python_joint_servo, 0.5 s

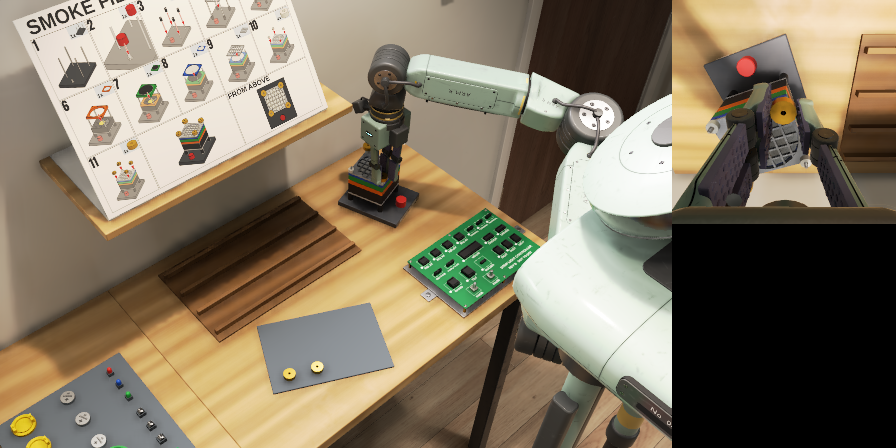R joints 60 112 -82 97 -67 95 37, 719 -73 124, 0 0 -100, -3 100 0, 20. Torso joints 569. Base. Camera -129 732 1164, 54 -44 -71, -62 -78 1
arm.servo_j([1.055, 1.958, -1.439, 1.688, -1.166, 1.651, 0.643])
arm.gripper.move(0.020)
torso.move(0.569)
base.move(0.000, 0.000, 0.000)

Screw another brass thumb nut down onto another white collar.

arm.servo_j([1.054, 1.966, -1.447, 1.686, -1.165, 1.641, 1.686])
arm.gripper.move(0.014)
